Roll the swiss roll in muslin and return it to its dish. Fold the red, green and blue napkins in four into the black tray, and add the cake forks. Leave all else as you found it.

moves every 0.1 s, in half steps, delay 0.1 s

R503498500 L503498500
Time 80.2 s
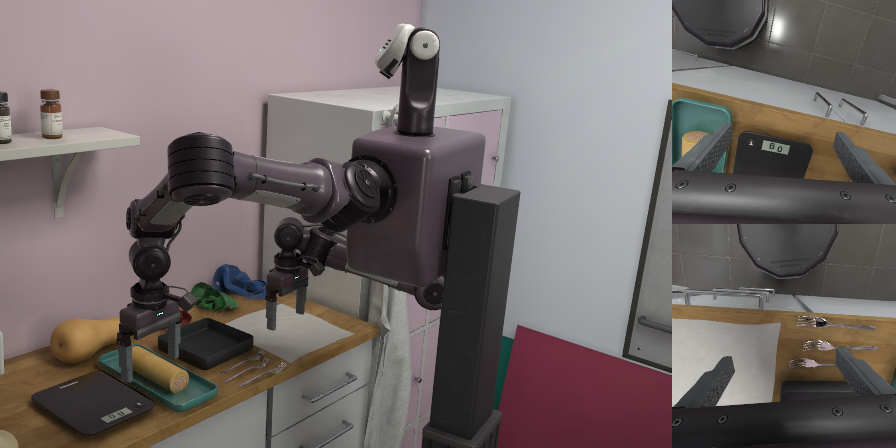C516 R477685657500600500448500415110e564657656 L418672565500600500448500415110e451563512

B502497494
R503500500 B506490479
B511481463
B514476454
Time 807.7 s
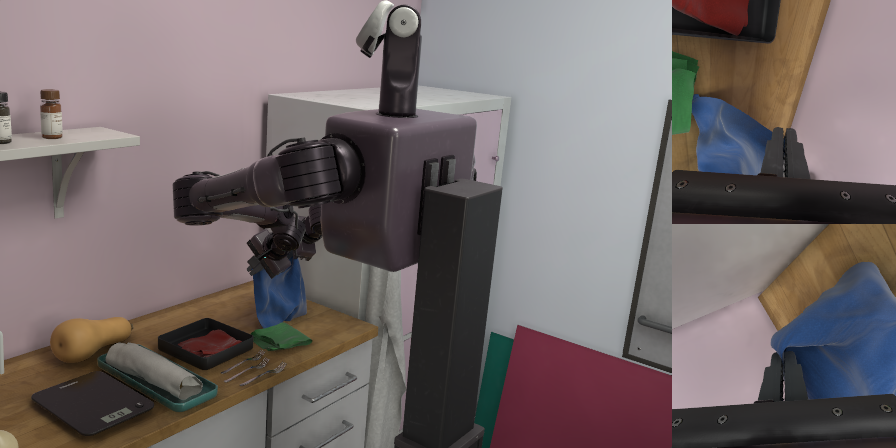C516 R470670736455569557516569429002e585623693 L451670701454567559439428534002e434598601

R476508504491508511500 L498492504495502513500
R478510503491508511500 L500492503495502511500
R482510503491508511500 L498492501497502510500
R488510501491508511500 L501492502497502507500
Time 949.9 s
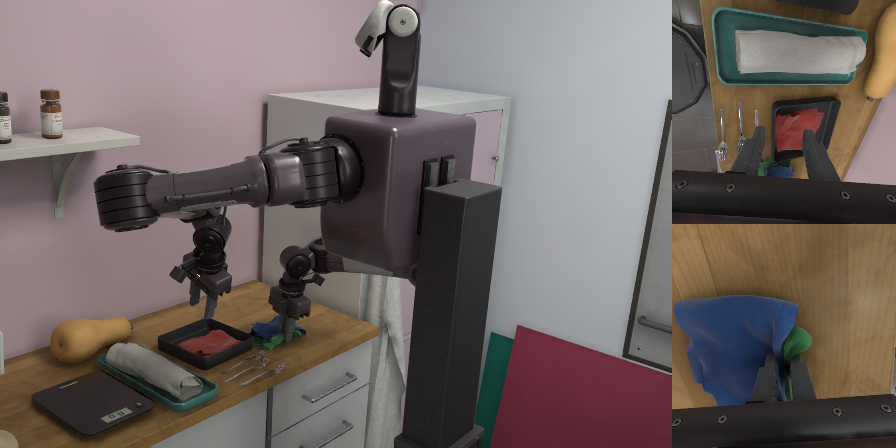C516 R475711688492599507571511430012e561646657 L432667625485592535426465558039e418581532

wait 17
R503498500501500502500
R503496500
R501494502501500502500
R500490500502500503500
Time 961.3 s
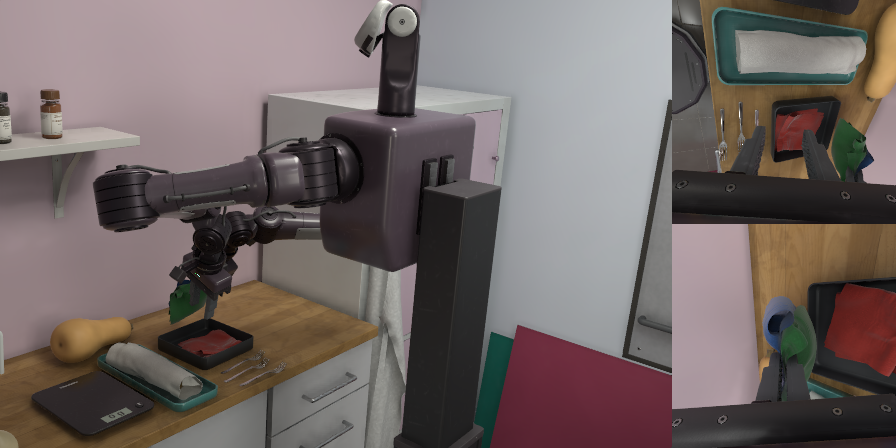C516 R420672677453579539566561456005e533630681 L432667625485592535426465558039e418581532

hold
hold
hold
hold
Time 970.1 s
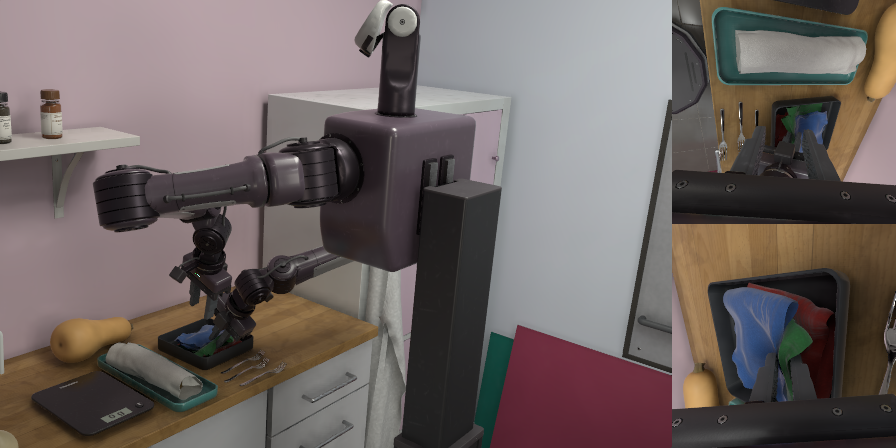C516 R433705665457583536568556453013e538633679 L432667625485592535426465558039e418581532

R504498499499500498503
hold
R503498498498500497506
R503498498495500493500
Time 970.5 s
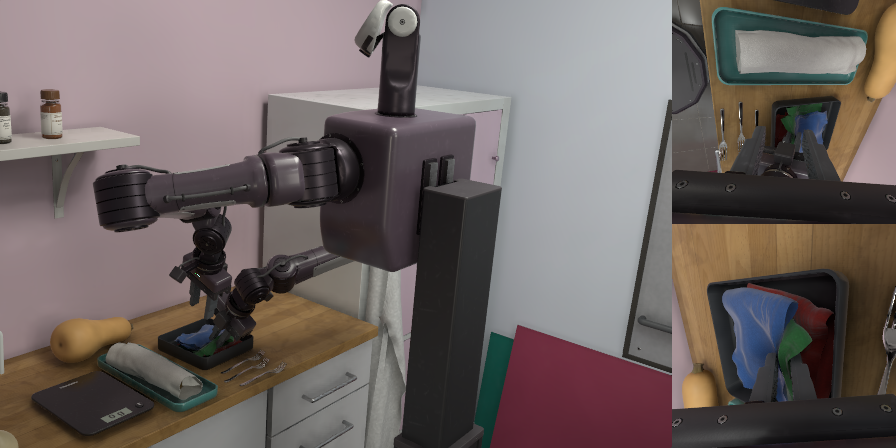C516 R434705665457583535569555453016e538634679 L432667625485592535426465558039e418581532

R504498499491500491503
R506498498491500491500
R506498498491500491503
R506496498491500491500
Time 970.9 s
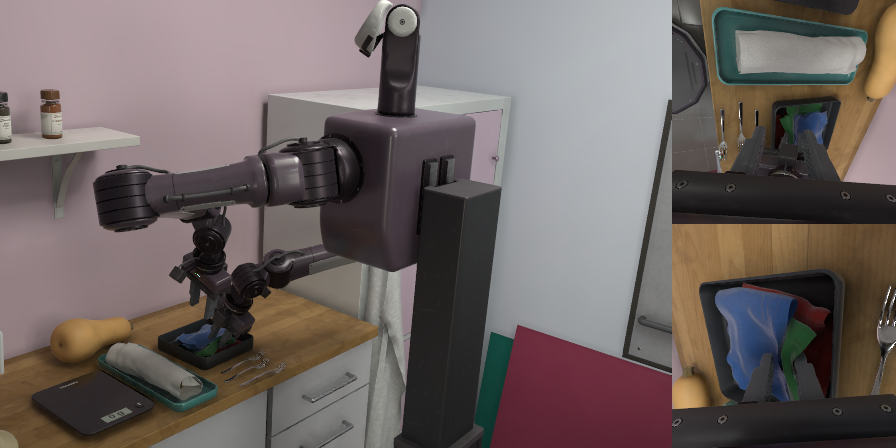C516 R434705665463588531572548450025e538636676 L432667625485592535426465558039e418581532

R506498498493500490503
R505498497494500492500
R504498499494500495500
R506498498494500495500
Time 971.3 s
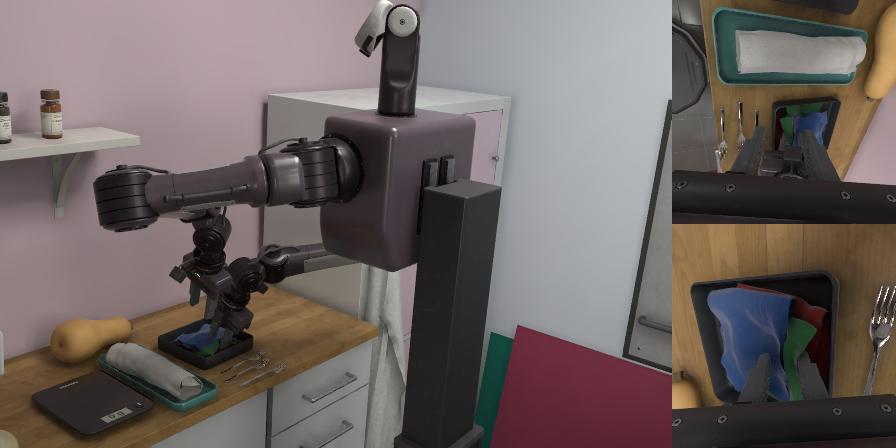C516 R435704664469592526575540448028e538637672 L432667625485592535426465558039e418581532

R506496498497500495500
R504496499498500497500
R504496499499500498503
R503494498
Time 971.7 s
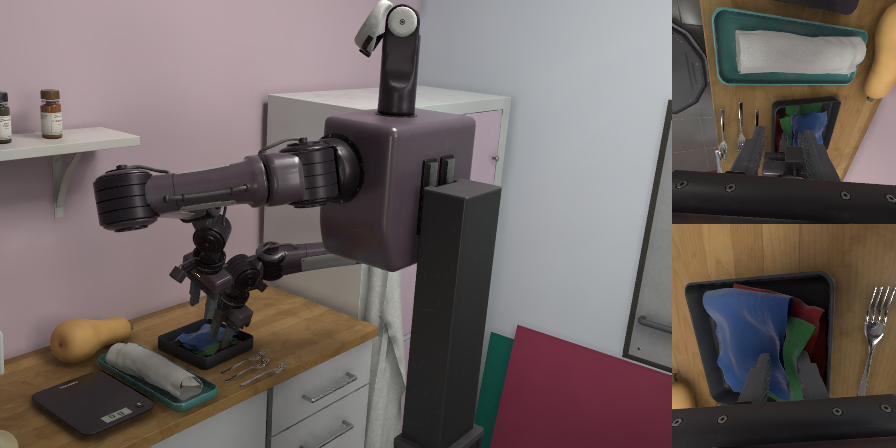C516 R435704664472593523576536447028e537638669 L432667625485592535426465558039e418581532

R503494498
R504492499
R506492498501500502503
R506492498
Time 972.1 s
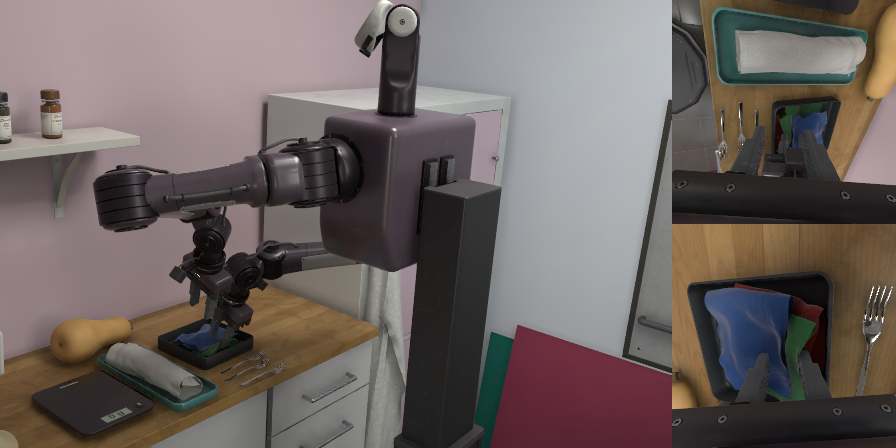C516 R435703664472593523576536447031e538638669 L432667625485592535426465558039e418581532

R506492498
R506490498
R506490498501500502500
R506490498
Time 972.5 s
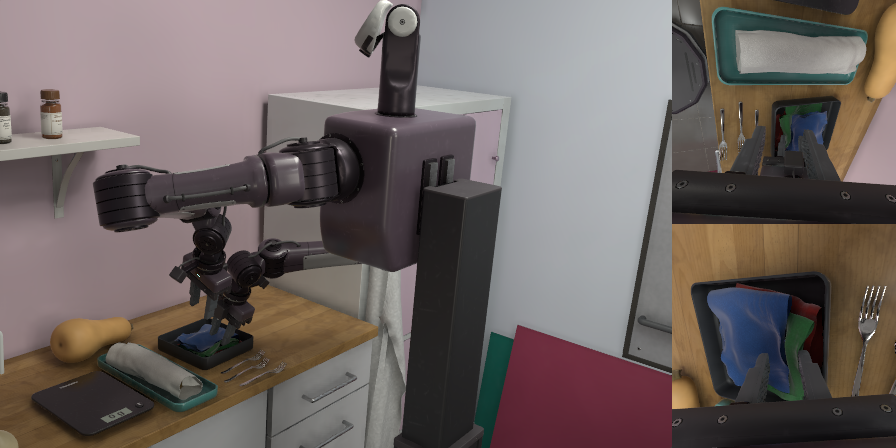C516 R436701663471593524576537447031e539639670 L432667625485592535426465558039e418581532

R508488497
R509486496501500502500
R511484495
R513482494
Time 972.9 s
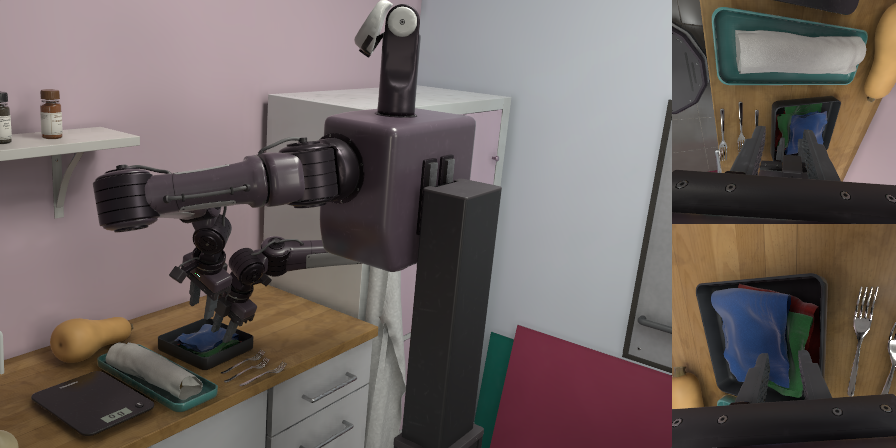C516 R438699662471592525576538447031e540639670 L432667625485592535426465558039e418581532

R514480492501502502500
R516478491
R516476491
R516476491500502503500
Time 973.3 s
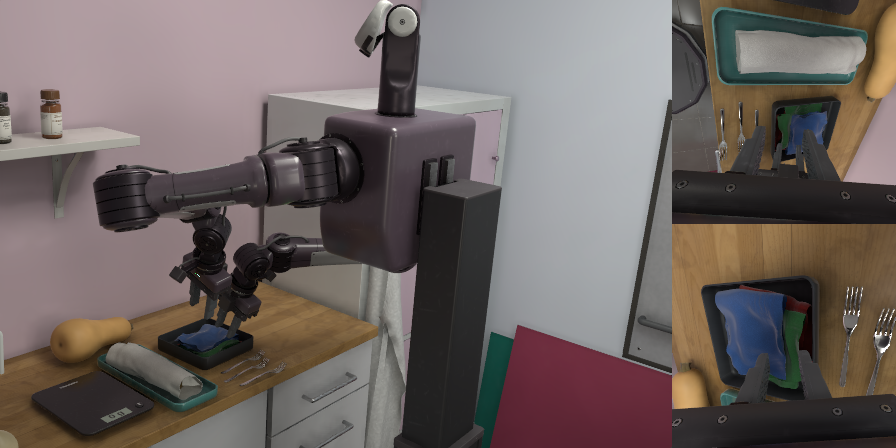C516 R440694660470592525575539447031e543640670 L432667625485592535426465558039e418581532

R515476490
R516478491
R516478491501502502500
R516480491
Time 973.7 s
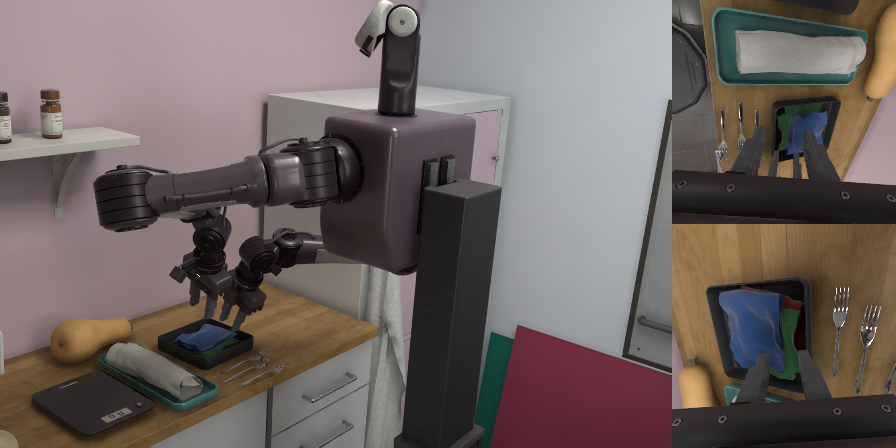C516 R443689658469592525574540446031e546641669 L432667625485592535426465558039e418581532

R514482492
R511484495
R509488496
R508492497501502502500
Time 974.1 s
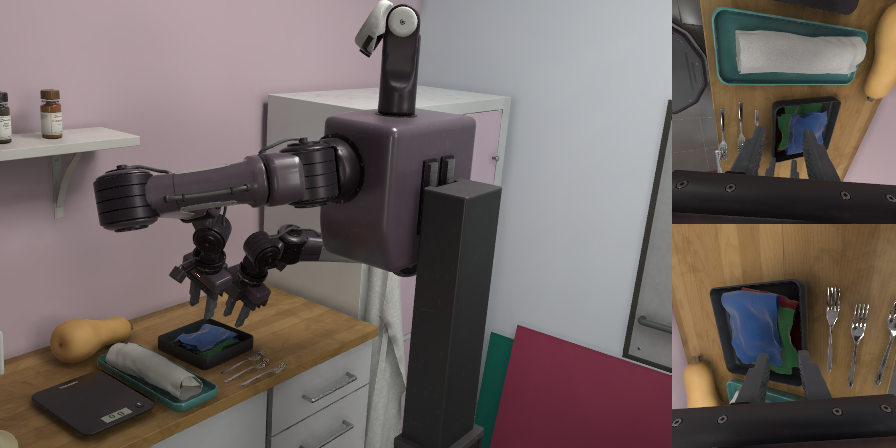C516 R445685657469591526574541446031e548641668 L432667625485592535426465558039e418581532

R506494498
hold
hold
hold
R503500498497500500497
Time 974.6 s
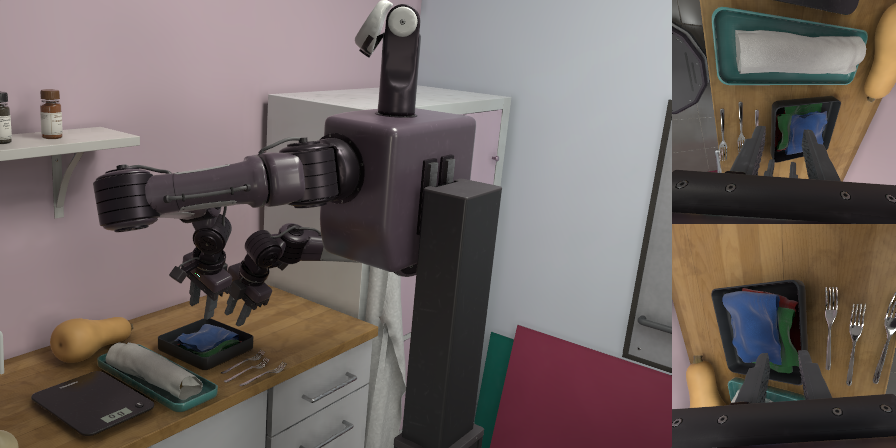C516 R446685656468591527573541445031e548641669 L432667625485592535426465558039e418581532

R505502497
R507506495499500498500
R508508497498500497500
R508510494495500496500
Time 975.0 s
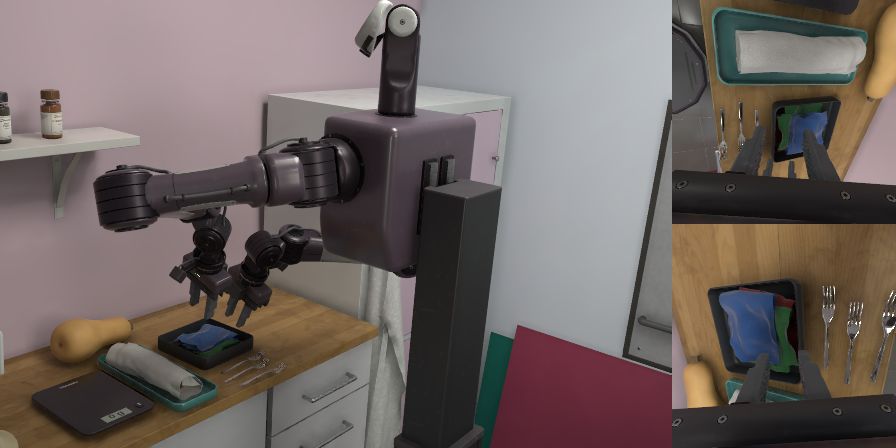C516 R446686656469592526573540445028e548642668 L432667625485592535426465558039e418581532

R509512491495500496500
R510514490494502495500
R511514492495502493497
R510516490495502493500
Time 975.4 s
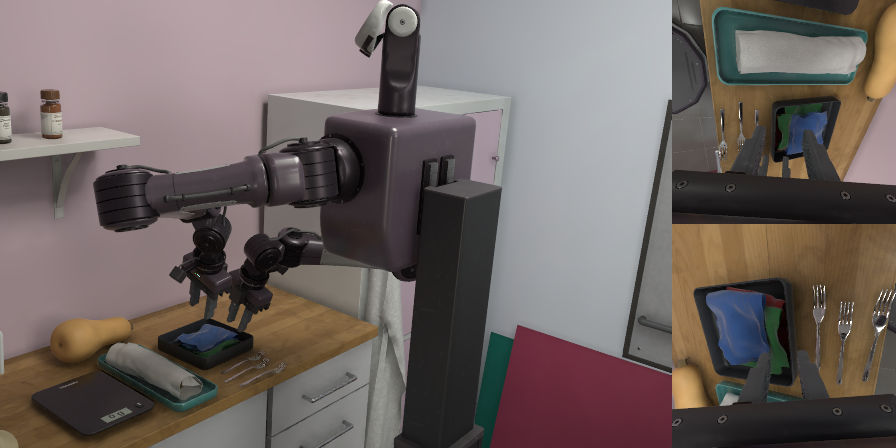C516 R448688654473594522574535443028e549643664 L432667625485592535426465558039e418581532

R510518490493502493500
R511520492493502493500
R510518490494500495500
R509518491494500495500
